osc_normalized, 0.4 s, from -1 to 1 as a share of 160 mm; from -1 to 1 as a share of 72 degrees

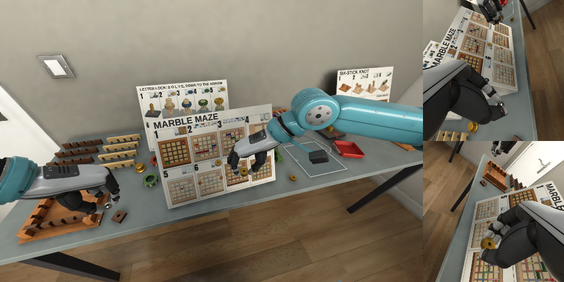R 401 -173 168, 0 0 -100, 35 94 0, 18, tips 16 29 124, 24 63 125, 6 62 125. L 378 168 189, 0 0 -100, -49 87 0, 4, tips 16 -33 125, 16 -59 126, 7 -44 68. Base. Head -14 41. Camera 178 -20 500, 73 -18 -66, -24 -97 0

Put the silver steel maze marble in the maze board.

[0.000, 0.000, 0.000, 0.000, 0.000, 0.000, 0.93, 0.000, 0.000, 0.000, 0.000, 0.000, 0.000, 0.000, 0.000, 0.000, 0.000, 0.000, 0.000, 0.000, 0.000, 0.000, 0.99, 0.000, 0.000, 0.000, 0.000, 0.000, 0.000, 0.000, 0.000, 0.000, 0.071, -0.599, 0.017, 0.000, 0.000]
